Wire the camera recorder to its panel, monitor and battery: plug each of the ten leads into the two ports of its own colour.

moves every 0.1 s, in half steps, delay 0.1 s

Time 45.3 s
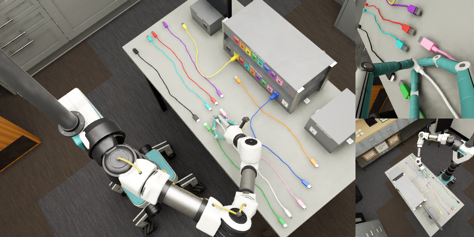C567 R491857388455559568532581451005t500495697i510504698m490504698e500765267

Rt500515494i473487488
R497494500
R497482500501504499500t500513495m527488488
R500466500501508499500i473489488
R507444499500520500500t500512495
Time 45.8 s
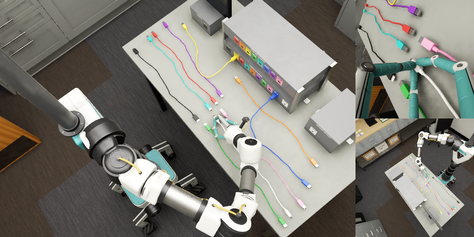C567 R492854388458558569531581450003t500497696i510503698m491503698e500764265

R518428499500530500500
R545426497500548500500
R568436497503562500500
R588454497503572500500
R598470498503576500500i472489487m528489487
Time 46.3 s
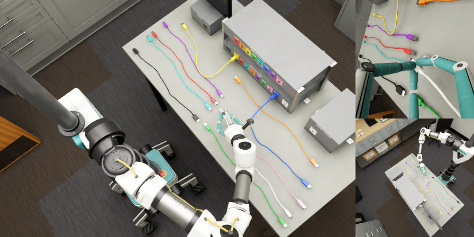C567 R504842388484558580511582443003t500496696i510503698m491503698e492759253

R603484501503578500500
R603492504503580500500
R602498505503580500500
R603498507501580499500
R603500510500580497500t500511496i472490487
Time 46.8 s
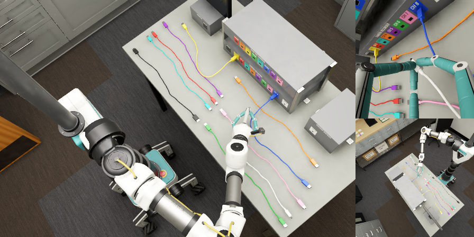C567 R533841388536556575475583450003t500497696i510503698m491503698e492760254

R603504512500578497500
R596514520500568497500
R584526527500556497500i471490487m529490487
R564532530500540497500
R544530527500526497500
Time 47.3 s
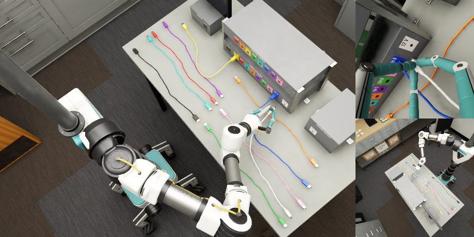C567 R554845391564555553457583465003t500497696i510504698m491504698e503764271

R523520517
hold
hold
hold
R506498506t500510496i470491487m530490486
R514498511
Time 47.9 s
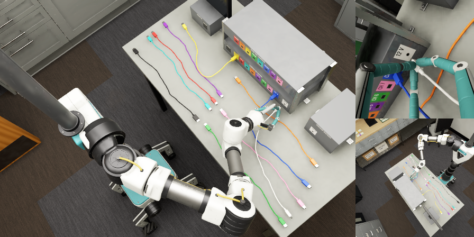C567 R557847393566555551456584467003t500497696i510504698m491504698e505766276

R517498514
R514496511t500510497
R509496508i470491486
R507496507t500509497
R504498507
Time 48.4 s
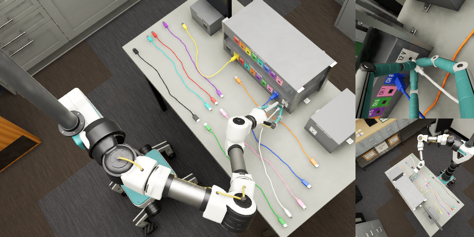C567 R560848395566555551456584466003t500497697i509504698m491504698e505766278

R504498507m530490486
R507496507
R507496507
R509496508
R510496507500500500500
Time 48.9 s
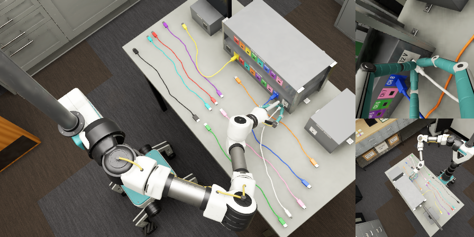C567 R561847396566555551456583466003t500497696i509505698m491505698e506766279

R511494508
R511494508
Rt500506498m530489486
R509496508
Ri470490486
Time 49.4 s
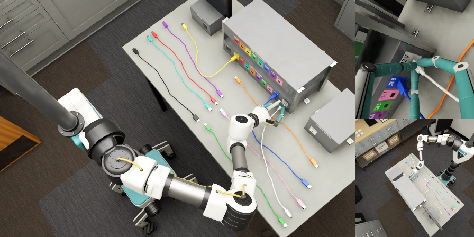C567 R562847397566556551456583466003t500498696i509505698m491505698e506766280

hold
hold
R499498501t500503499i484495494m516495494
R494498497t500499500i500500501m500500501
R493498496i501500500m499500500
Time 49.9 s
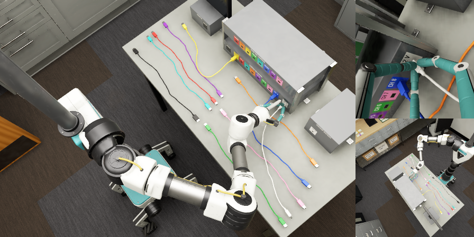C567 R562847397566555551456583466005t500497696i510506699m490506699e506766280

R491498494t500499500i501501500m499501500
R492496494t500499500i501501499m499501499
R490494496t500498500i501502500m499502500
R489486494t500489501i505504500m495504500
R487478493500498500500t500492501i503502500m498502500
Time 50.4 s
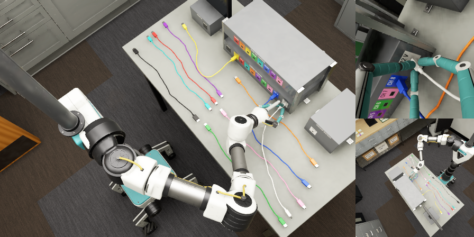C567 R561847396566555551456583466013t500492697i513508699m487508699e506766278

R483468492500494500500t500488502i507504501m494503500e493478476
R480462492500488500500t500492502i504502501
R469456497500476500500
R459456507499462501500
R446466526499448501500t500499500
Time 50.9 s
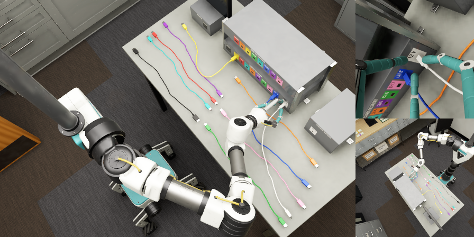C567 R554839396557556560462583459031t500479699i519511700m481511699e503761271

R439480544499436501500t500499500
R435492557499430501500
R434496561499426501500
R434496564499426501500
R432496565497426500500
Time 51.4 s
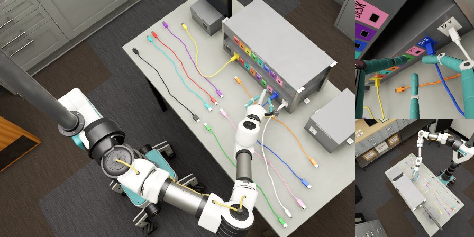C567 R540838408523557579484582445031t500478699i519511700m481511699e503757271

R434496567497426500500
R435500565497428500500
R445512555499436501500
R456524544499446501500
R472534528499462501500
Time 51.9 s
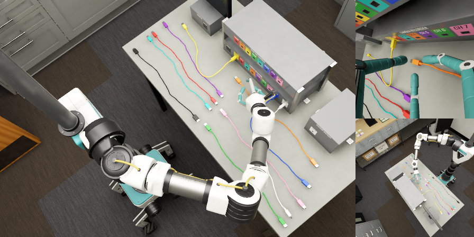C567 R525841421480559579515581443031t500478699i519511700m481511699e509756287

R483536517500476500500
R490524507
R494512500500496500500
hold
R497498500
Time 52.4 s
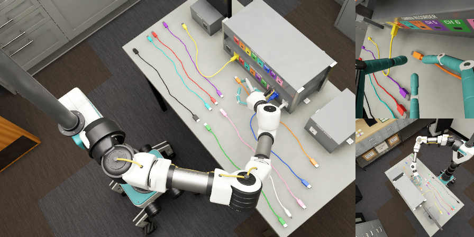C567 R523845422474559577519581444031t500478699i519511700m481511699e510760293

hold
R497494500
R501482493499500499500
R503466483
R508446466494500497500
R514432449490500496500e491456458
R521426428482500493500e487450448
